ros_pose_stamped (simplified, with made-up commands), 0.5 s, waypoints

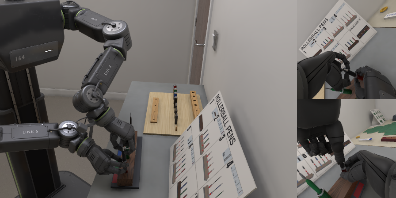R 581 -38 72, 49 69 -53, 82 -58 0, 8, tips 13 29 105, 19 48 106, 5 51 105, -9 36 47, -18 35 43. L 583 -34 119, 5 6 -100, -91 -41 -7, 0, tips 9 -28 91, 21 -45 92, 6 -38 58, -8 -35 52, -18 -34 48. Base. Camera 977 -480 616, -51 73 -46, 81 58 2
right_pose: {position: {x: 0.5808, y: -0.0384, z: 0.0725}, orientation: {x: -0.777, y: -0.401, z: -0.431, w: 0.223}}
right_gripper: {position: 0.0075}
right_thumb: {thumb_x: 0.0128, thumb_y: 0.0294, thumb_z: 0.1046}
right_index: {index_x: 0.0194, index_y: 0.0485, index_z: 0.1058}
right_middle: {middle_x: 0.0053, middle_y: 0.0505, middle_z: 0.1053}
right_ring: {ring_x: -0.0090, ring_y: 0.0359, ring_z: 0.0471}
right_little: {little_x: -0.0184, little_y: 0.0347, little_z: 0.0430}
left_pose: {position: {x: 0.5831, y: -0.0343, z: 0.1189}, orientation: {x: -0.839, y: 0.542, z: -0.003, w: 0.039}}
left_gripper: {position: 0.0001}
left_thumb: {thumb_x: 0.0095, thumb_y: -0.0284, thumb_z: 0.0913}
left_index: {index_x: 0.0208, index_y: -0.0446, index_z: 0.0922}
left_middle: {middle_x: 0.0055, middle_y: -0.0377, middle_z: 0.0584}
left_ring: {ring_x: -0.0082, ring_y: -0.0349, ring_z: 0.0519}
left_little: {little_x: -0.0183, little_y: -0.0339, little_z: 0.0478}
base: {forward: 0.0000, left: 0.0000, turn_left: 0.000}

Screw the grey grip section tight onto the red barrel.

right_pose: {position: {x: 0.5794, y: -0.0393, z: 0.0719}, orientation: {x: -0.777, y: -0.401, z: -0.430, w: 0.224}}
right_gripper: {position: 0.0000}
right_thumb: {thumb_x: 0.0129, thumb_y: 0.0447, thumb_z: 0.0993}
right_index: {index_x: 0.0176, index_y: 0.0377, index_z: 0.1017}
right_middle: {middle_x: 0.0044, middle_y: 0.0423, middle_z: 0.1013}
right_ring: {ring_x: -0.0092, ring_y: 0.0361, ring_z: 0.0470}
right_little: {little_x: -0.0181, little_y: 0.0347, little_z: 0.0430}
left_pose: {position: {x: 0.5829, y: -0.0343, z: 0.1178}, orientation: {x: -0.839, y: 0.543, z: -0.002, w: 0.038}}
left_gripper: {position: 0.0067}
left_thumb: {thumb_x: 0.0132, thumb_y: -0.0243, thumb_z: 0.0904}
left_index: {index_x: 0.0183, index_y: -0.0507, index_z: 0.0921}
left_middle: {middle_x: 0.0055, middle_y: -0.0377, middle_z: 0.0577}
left_ring: {ring_x: -0.0083, ring_y: -0.0349, ring_z: 0.0510}
left_little: {little_x: -0.0181, little_y: -0.0339, little_z: 0.0479}
base: {forward: 0.0001, left: 0.0000, turn_left: 0.000}
